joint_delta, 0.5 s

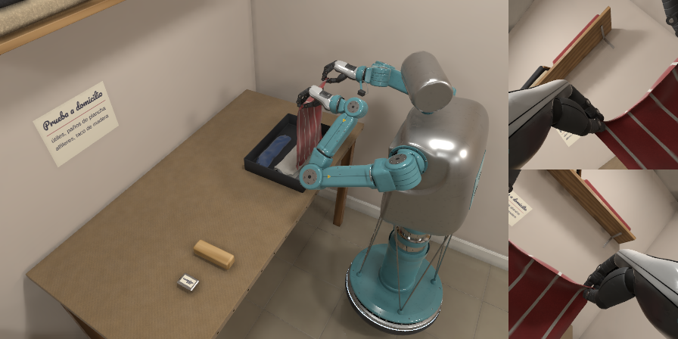R joints 92 29 -58 137 15 -111 67, 506 -102 1208, 73 0 -68, 68 0 73, 0, tips 15 41 123, 22 53 125, 5 52 124. L joints 71 11 -38 137 -5 -113 37, 506 105 1208, 73 0 -68, -68 0 -73, 0, tips 16 -37 126, 22 -50 125, 4 -49 126. Torso joints 267. Base. Camera -50 1203 2006, 43 -59 -68, -84 -55 -6

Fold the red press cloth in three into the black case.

R492489503507520469505500t501509497i499492497m500499499 L457447535511463478431500t501480493i498510497m500506497
